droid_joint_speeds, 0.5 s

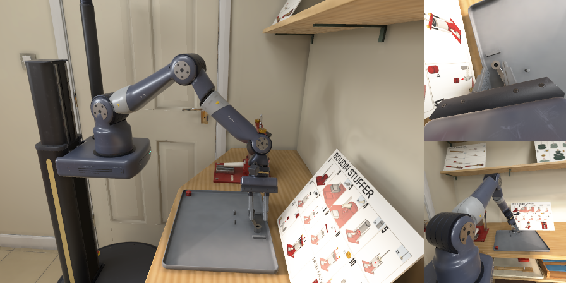R joints 17 69 59 -39 50 -82, 615 -277 48, 0 -50 -87, -100 -1 0, 32. Torso joints 555. Base. Camera 507 -1006 546, -5 94 -33, 100 6 2

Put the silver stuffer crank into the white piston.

[0.05, 0.11, -0.07, 0.00, -0.05, -0.02, 0.71, 0.000, 0.000, 0.000, 0.000]
